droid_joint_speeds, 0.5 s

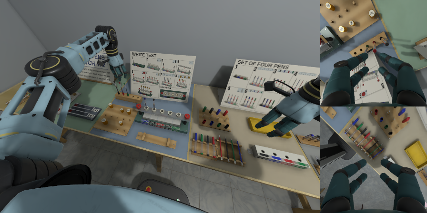R joints 142 67 -125 119 112 -94 87, 391 -278 258, 0 0 -100, 76 -65 0, 30, tips 19 -23 131, 19 23 131, -19 24 131, -19 -23 131. L joints 98 37 -98 37 -83 93 60, 610 402 184, -1 -1 -100, 51 86 -1, 23, tips 19 20 131, 19 -19 131, -19 -19 131, -19 19 131. Torso joints 653. Base. Head 15 50. Camera 129 20 567, 62 17 -77, 26 -97 0

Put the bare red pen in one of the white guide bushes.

[0.00, 0.00, 0.00, 0.00, 0.00, 0.00, 0.00, 0.73, 0.000, 0.000, 0.000, 0.000, 0.000, 0.000, 0.000, 0.000, 0.000, 0.000, 0.000, 0.000, -0.01, -0.02, 0.00, -0.04, 0.00, 0.00, -0.01, 0.79, 0.000, 0.000, 0.000, 0.000, 0.000, 0.000, 0.000, 0.000, 0.000, 0.000, 0.000, 0.000, 0.000, 0.000, 0.000, 0.000, 0.00, 0.00]
